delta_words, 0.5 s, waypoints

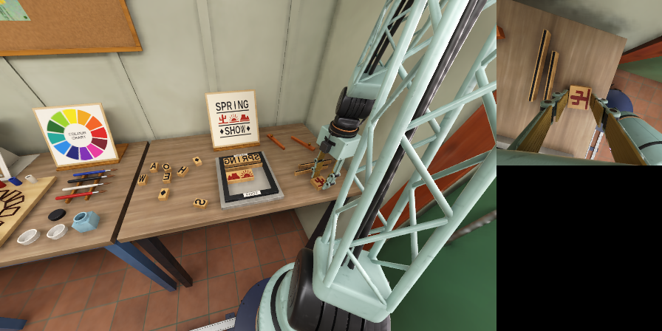R 322 545 500, 0 100 0, 37 0 -93, 59. Base. Head -29 43. Camera 584, 0 68 73, 100 0 0

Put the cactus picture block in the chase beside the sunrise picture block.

R left 1 up 15 cw 1 close 12 B500500500 E501500
